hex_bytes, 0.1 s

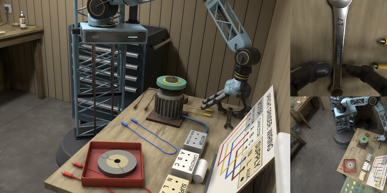R 431 565 1136, -8 100 2, -94 -8 33, 25, tips 0 -25 158, 30 123 159, 0 23 160, -30 125 157. Base. Camera 575, 3 40 91, 100 -7 0

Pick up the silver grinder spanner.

8007FF81E800800800D6A800800800800800800800800800800800800800800800
